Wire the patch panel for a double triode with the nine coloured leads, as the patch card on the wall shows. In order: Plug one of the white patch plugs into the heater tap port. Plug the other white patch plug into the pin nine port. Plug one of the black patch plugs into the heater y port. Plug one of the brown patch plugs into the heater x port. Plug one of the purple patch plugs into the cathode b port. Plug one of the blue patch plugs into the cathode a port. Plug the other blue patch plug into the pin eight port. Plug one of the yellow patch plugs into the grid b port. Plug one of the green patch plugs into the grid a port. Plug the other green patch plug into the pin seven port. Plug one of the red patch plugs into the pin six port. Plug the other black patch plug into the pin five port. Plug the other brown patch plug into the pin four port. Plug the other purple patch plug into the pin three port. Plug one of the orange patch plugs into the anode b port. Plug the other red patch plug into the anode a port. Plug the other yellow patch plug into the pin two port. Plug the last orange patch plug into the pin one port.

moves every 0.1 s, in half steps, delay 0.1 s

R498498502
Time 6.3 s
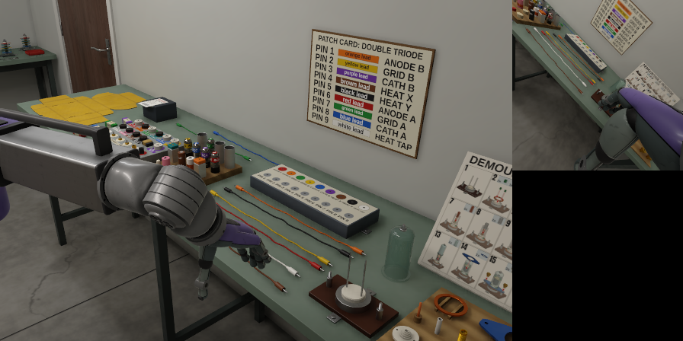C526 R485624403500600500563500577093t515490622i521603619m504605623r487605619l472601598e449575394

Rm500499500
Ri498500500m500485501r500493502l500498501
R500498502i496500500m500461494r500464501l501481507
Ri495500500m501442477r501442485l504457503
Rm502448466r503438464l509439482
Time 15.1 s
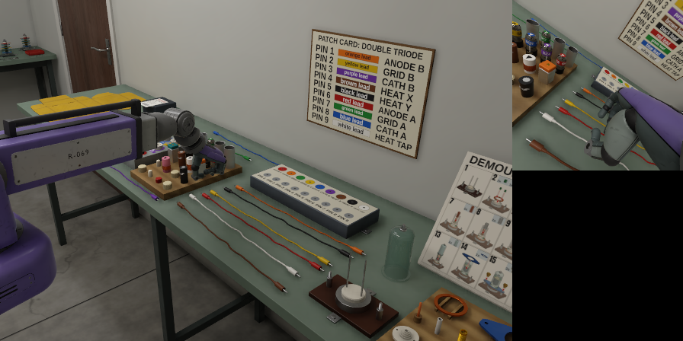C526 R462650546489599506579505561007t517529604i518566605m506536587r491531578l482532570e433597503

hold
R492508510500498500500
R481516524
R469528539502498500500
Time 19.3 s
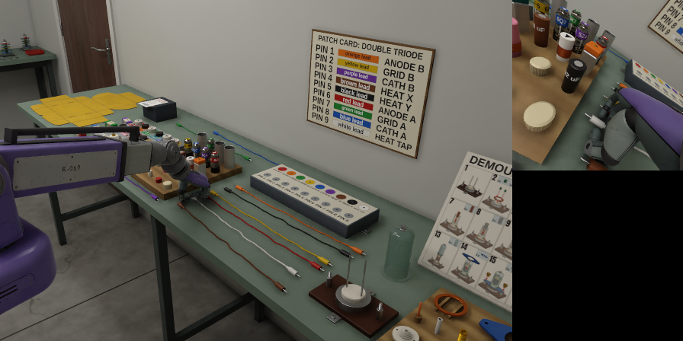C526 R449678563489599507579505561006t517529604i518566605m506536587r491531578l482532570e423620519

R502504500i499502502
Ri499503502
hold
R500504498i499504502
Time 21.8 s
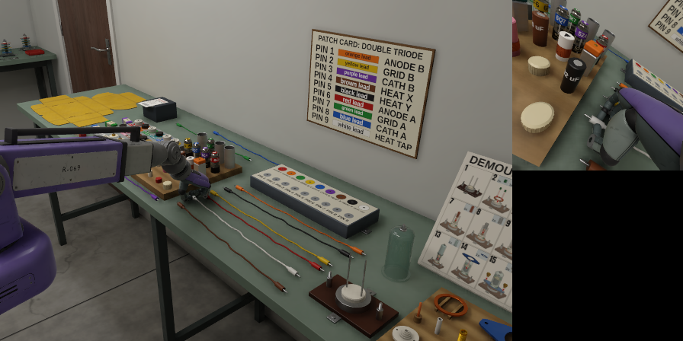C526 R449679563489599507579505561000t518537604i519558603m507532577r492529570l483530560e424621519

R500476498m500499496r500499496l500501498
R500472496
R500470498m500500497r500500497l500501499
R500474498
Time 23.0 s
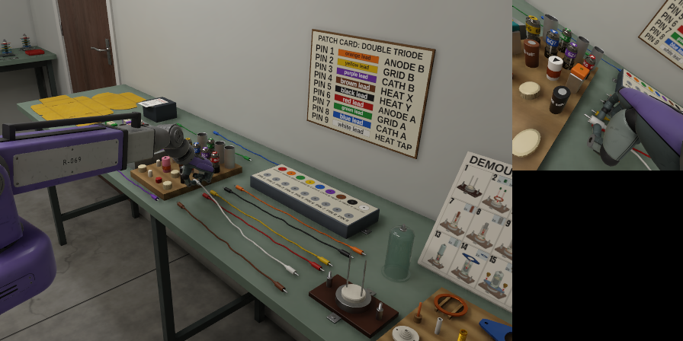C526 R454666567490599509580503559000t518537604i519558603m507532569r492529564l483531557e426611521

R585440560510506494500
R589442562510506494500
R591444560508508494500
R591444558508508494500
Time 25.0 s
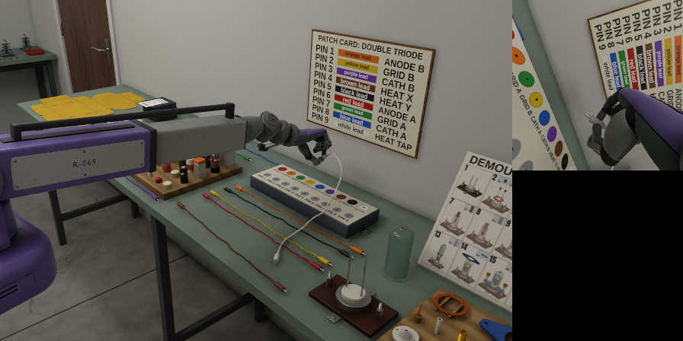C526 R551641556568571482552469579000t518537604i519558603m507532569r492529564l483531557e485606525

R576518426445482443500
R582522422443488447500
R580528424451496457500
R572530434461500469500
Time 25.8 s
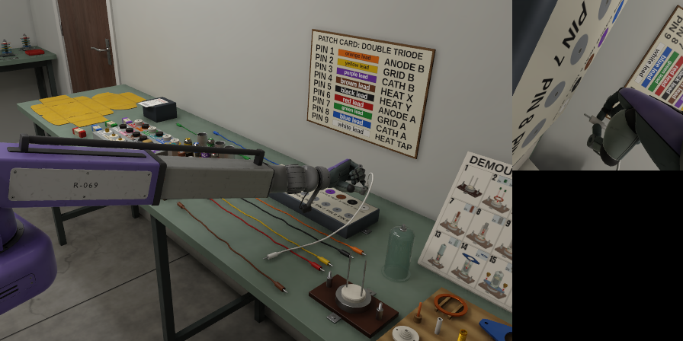C526 R578651532593517468533496594000t518537604i519558603m507532569r492529564l483531557e502632509

R498498498
hold
hold
hold
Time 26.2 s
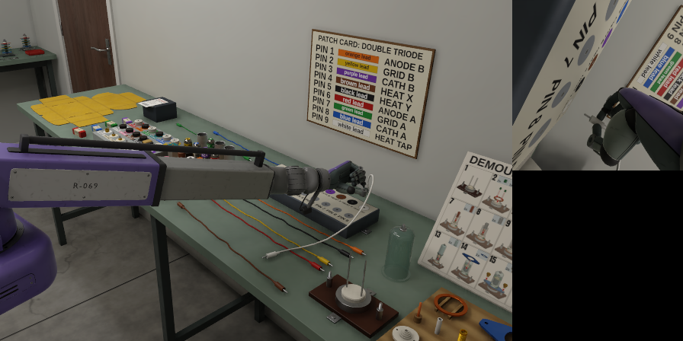C526 R578652532593517467534497594000t518537604i519558603m507532569r492529564l483531557e502633509

hold
R500502498
R502520498
R504536498
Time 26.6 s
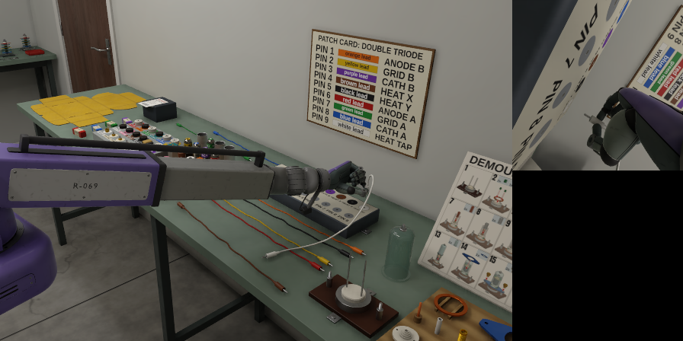C526 R578652532593517467534497594000t518537604i519558603m507532569r492529564l483531557e502633509

R502534498
R500520498
R498512498
R500508498
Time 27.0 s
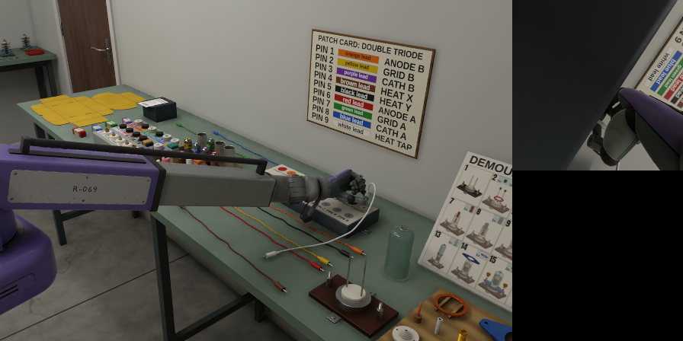C526 R578658532593517467534497594000t518537604i519558603m507532569r492529564l483531557e503639509

R500504498
R498502498
hold
hold
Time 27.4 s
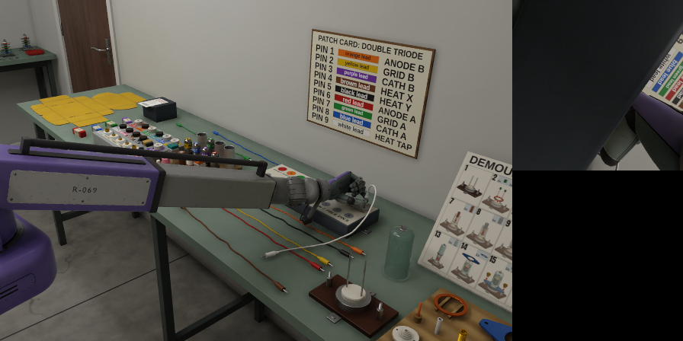C526 R578660532593517467534497594000t518537604i519558603m507532569r492529564l483531557e503640509

hold
R498498500t500506496i501492495m500500502l501500501
R498500500t502516490i504484488m500500504r499501501l501500503
R496500500t503525481i506477479
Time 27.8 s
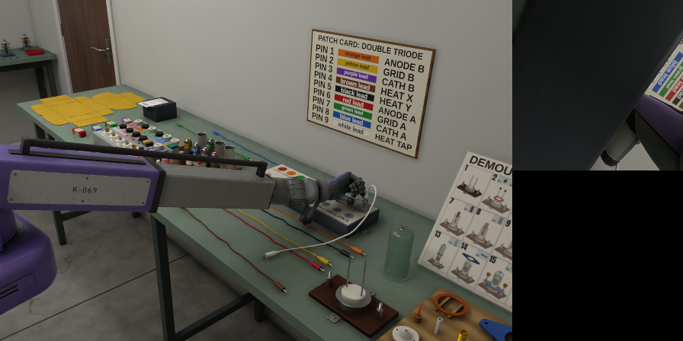C526 R578660532593517467534497594000t517537604i519558603m507532570r492529564l483531557e503640509

Rt504527479i506476477m500500501r500500499l501500502
R496502498502500502500t505528477i506476478m500500499l501500500
R498504498502500504500i506477479m500500498
R498508498502500508500m500500498r500500497l500500499
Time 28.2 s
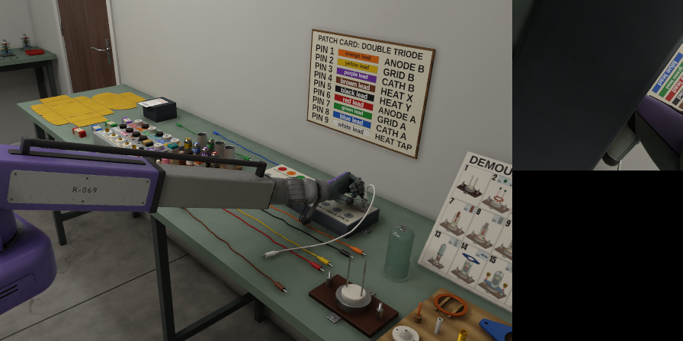C526 R578661532593518467534496594000t517538604i520556602m507532572r492529565l483531558e503640509

R500508498502500508500i506476478
R500510498504498508500
R500510498504498508500
R498512498502500506500
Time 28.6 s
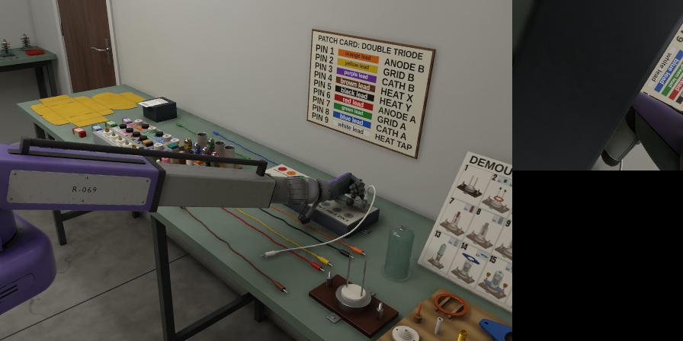C526 R578662532592524468533496594000t516538604i519556602m507532570r492529564l483531557e503640509

R500514498
R500516498500500502500
R500518498
hold
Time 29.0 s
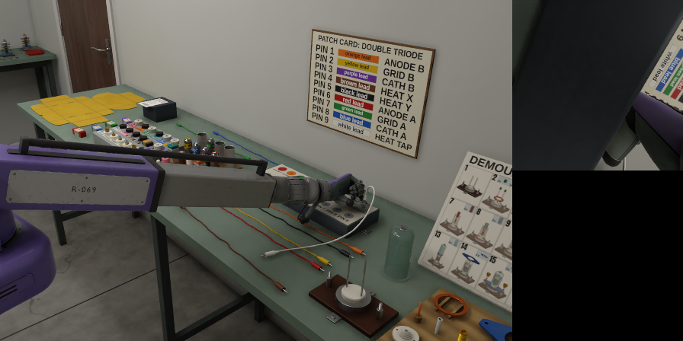C526 R577663532591526468534496594000t515539604i519557603m507532570r492529564l483531557e503639509

hold
hold
hold
R502504498t506522482i504481484
R502500498t502508495i501493496r500500499
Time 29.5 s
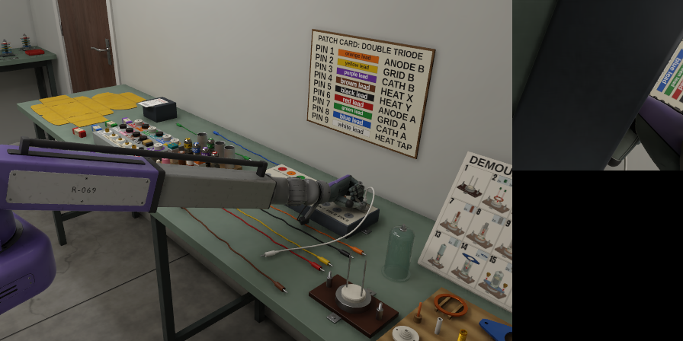C526 R577664532591526468534496594000t515539604i519556603m507532570r492529564l483531557e503640509

Rt500499500i500501500r500499500
Rr499500500
Rt500499499i500501500r500501500
Rt500499499r500501500
Rt500497501i499502501
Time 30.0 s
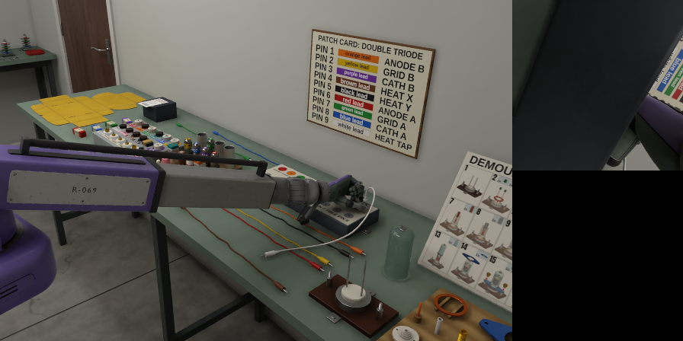C526 R577664532591526468534497594000t514537604i519559603m507532570r492529564l483531557e503640508

Rt501493500i499507502m500500503r500500503l500500503
Rt502491500i499509502m500502506r499500507l500500505
Rt503494499m500501506r499501506l500501510
Rt502498500i499502501m499502509r499501506l500500506
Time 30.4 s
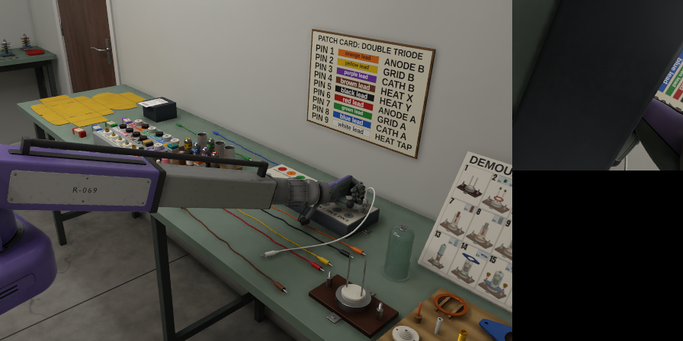C526 R578664532591526468534497594006t515529604i518566605m507533574r492529569l483531560e504640508

R496494500m499503509r499502505
R488480502t501501500i500499500m499503508r500501503l500500505
R478466504m500501505r500501503
R468460499502496508500m500501502
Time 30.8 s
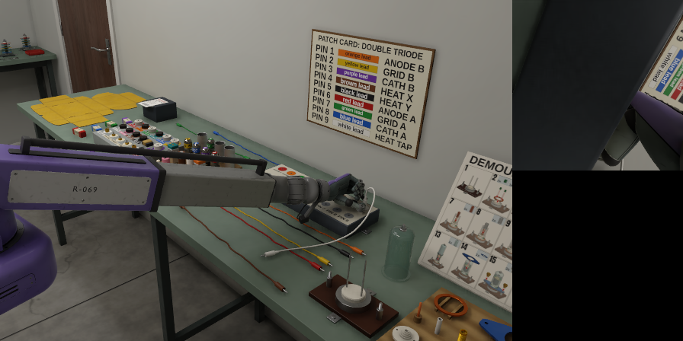C526 R576662533591526468534497594008t517528604i518567605m506536584r491531575l482531567e503639509

R462462491504492516500m500500502r500500502l500501502
R460464487506492518500
R462466487506492520500
R470476485506492520500l500501501
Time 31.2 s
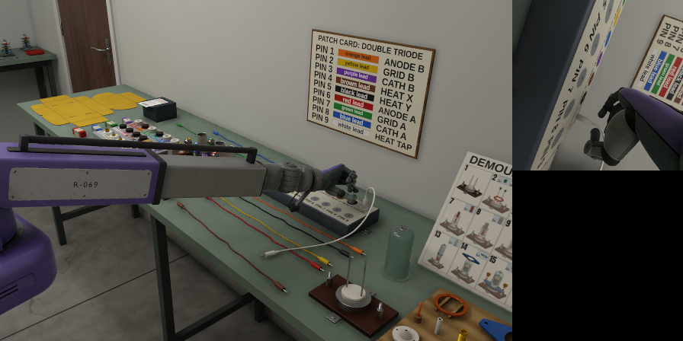C526 R569655532589536473530498595007t518529604i518567605m506536586r491531578l482531569e497629505

R480486486504492520500l500501501
R484496486502492518500
R486496488502492518500
R486498486502492520500
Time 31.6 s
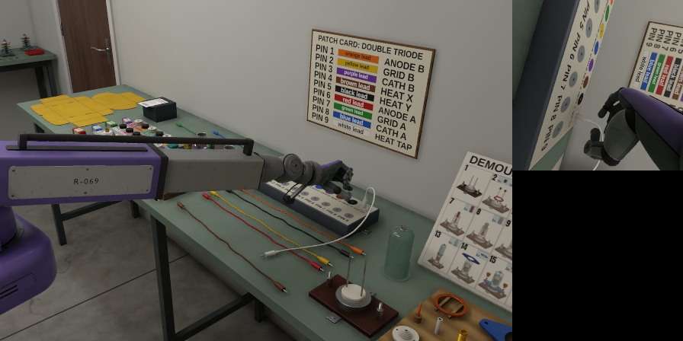C526 R565653529585548479525499597007t518529604i518567605m506536586r491531578l482532570e496621500

R486498486502492520500
R484498486502494520500
R484496484501492524500
R481498476499486542500
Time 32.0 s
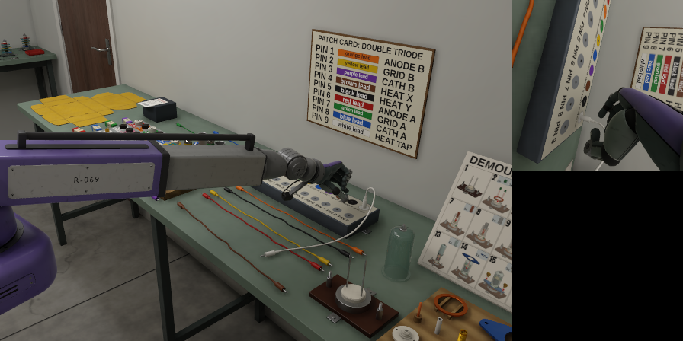C526 R562654527579560483520502598007t518529604i518567605m506536586r491531578l482532570e497616495

R475500467499476562500
R473498463496470574500
R473500461496470578500
R471504457494472578500
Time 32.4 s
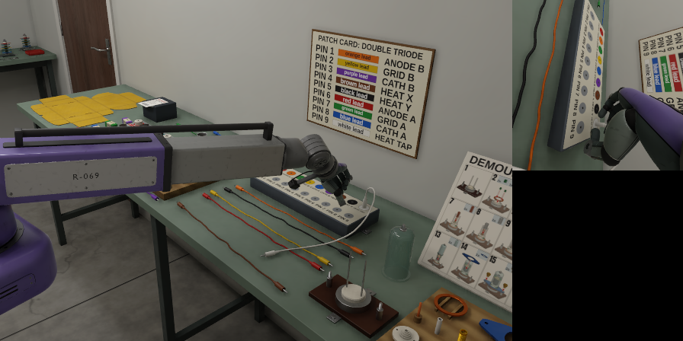C526 R556655521550586492501508600007t518529604i518567605m506536586r491531578l482532570e509606487

R465508451494474578500
R451516437496486568500
R440522425499498554500
R440522427497504540500
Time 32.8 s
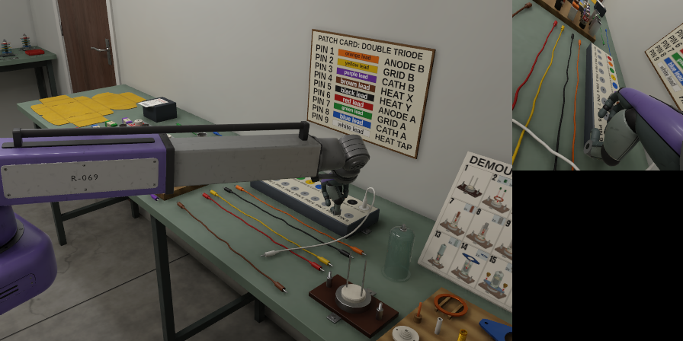C526 R546658510505600494483507598007t518529604i518567605m506536586r491531578l482532570e528602480

R451518443497504528500
R473510469
hold
R498502496498500502500
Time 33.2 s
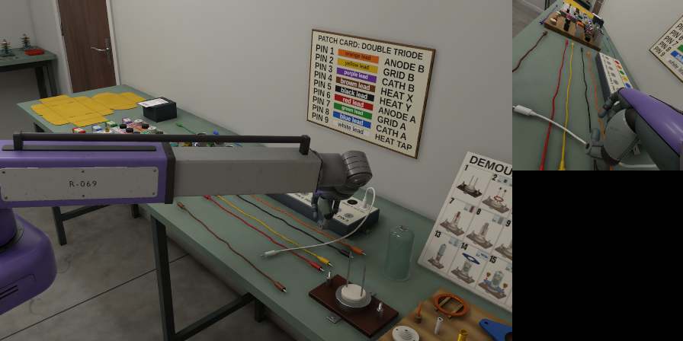C526 R538661501489599494484504599007t518529604i518567605m506536586r491531578l482532570e527607470

hold
hold
R478500492500502496500
R454502485502506486500
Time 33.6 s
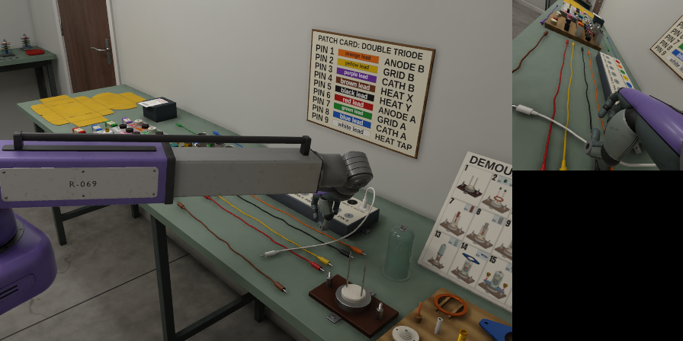C526 R538661501489599493484505599007t518529604i518567605m506536586r491531578l482532570e528607470

R427508476505516466500
R409510470507522454500
R401512466505508470500
R409518468498488496500
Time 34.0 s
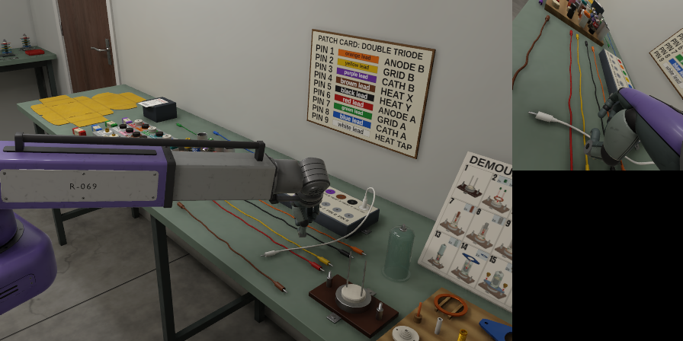C526 R523663496511599497495504600007t518529604i518567605m506536586r491531578l482532570e504608464

R425534472493472526500
R441546477491466544500
R464554485491472538500
R486552494496486522500
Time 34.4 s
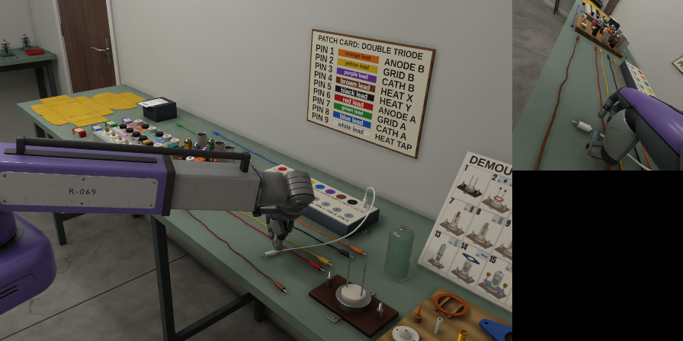C526 R508671490495600493477505597007t518529604i518567605m506536586r491531578l482532570e496613460

R496540500
R500528500
hold
hold
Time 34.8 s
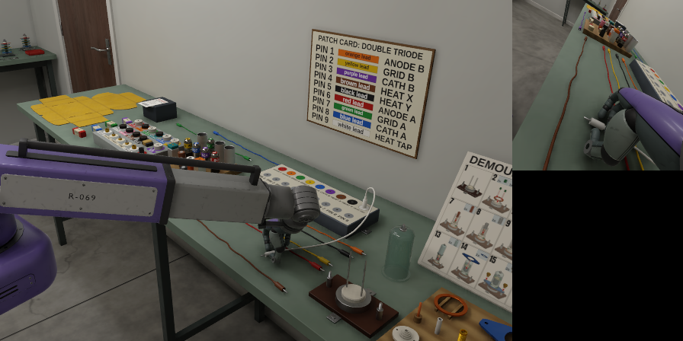C526 R507678490490599492473505596007t518529604i518566605m506536586r491531578l482532570e500621461

R500500498
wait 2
R498504500t500501500i500499500
R498508500t500504499i500497499m500500498r500499498l501500499
Rt500506498i500495498m500498496r500499496l502499496
R500506498498498500500m500498496
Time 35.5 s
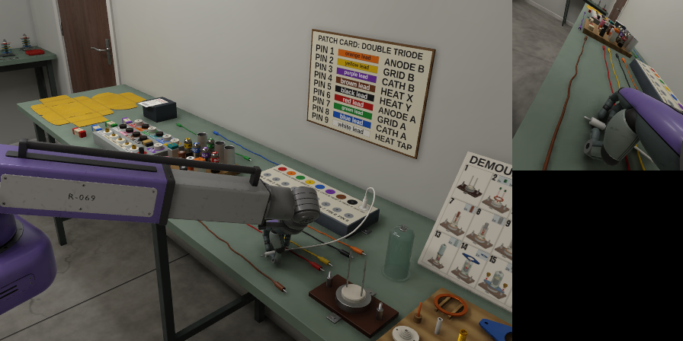C526 R507679490490599492473505596006t518530604i518565604m506536586r491531578l482532570e500622461

Rt500504499i500496500m500498496r500499496l502499496
R500502498t500503499m500498496r500499496l502499496
Rt500503500i500498501m500499496r500499496l501499496
Rt500503499i500497500m500499496r500499496l501499496
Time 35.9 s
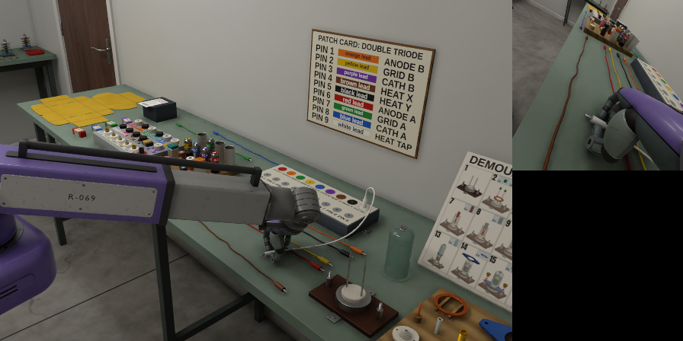C526 R507679490489599491472506596000t518535602i519560602m506533581r492530574l483531565e500622462

R500500498t500504499i500497500m500499496r500499496l501500497
R500498498t501504499i501496500m500499496r500499496l501500497
R500494498t501505499i501496499m500499496r500499496l500500498
R500490500i501495498m500500496r500499496l500500498
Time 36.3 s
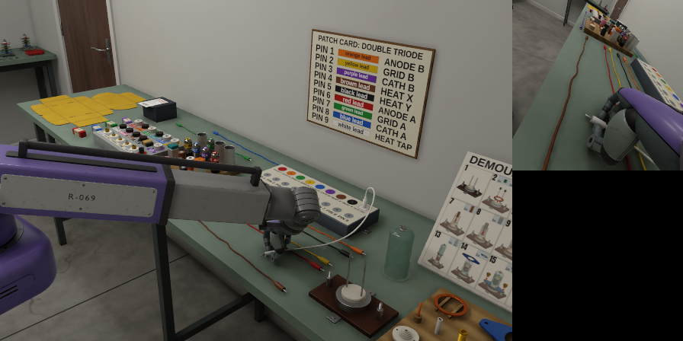C526 R507679490490599491472506596000t518537603i519559603m507532576r492529569l484530560e500622462

R498484500t500506498r500500496l500501499
R498478500m500500497l500501499
R498472498
R500470500m500501498r500500497
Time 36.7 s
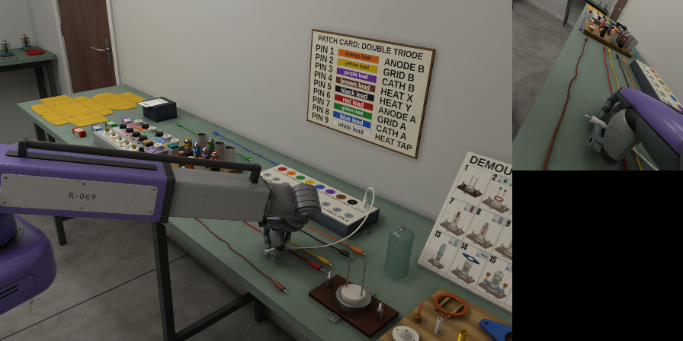C526 R507677490490599491472506596000t517537604i519559603m507532572r492528566l483531557e500620462

R500474500
R500482500
R498488498
hold
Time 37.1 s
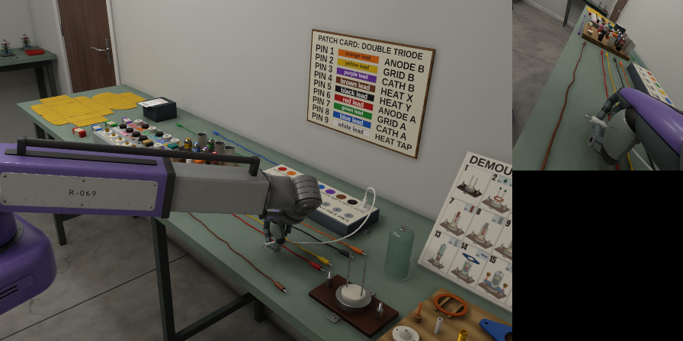C526 R507672490490599491472506596000t517537604i519559603m507533570r492528564l483531557e500616462

hold
R500500500
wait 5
R508476508502500496500
R520450516504500490500
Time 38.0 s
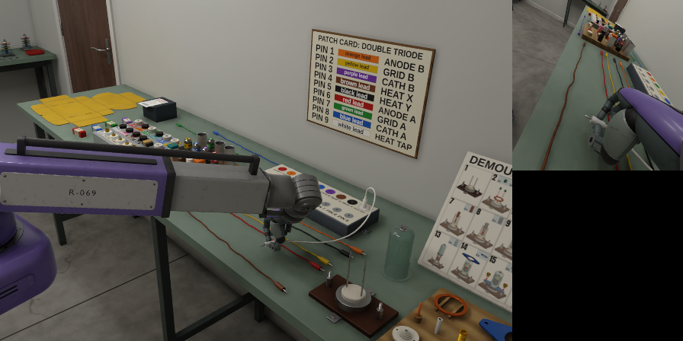C526 R507671490490599491472506596000t517537604i519559603m507533570r492528564l483531557e500615462

R535428529505500476500
R545422535505504460500
R539432535505512442500
R529450529506522432500
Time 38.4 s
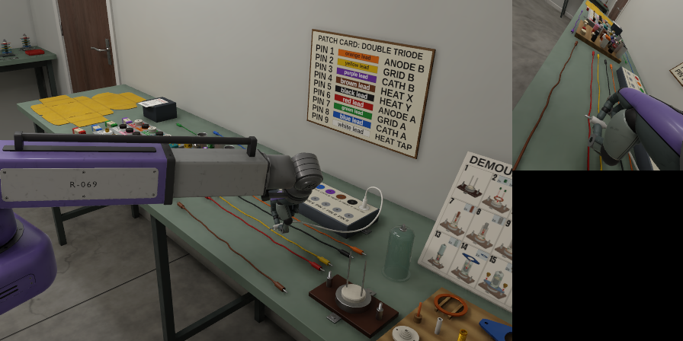C526 R514659496505600494474507596000t517537604i519559603m507533570r492528564l483531557e499604465

R520464520508526426500
R514474518508530424500
R512480514506530422500
R514482514506528426500
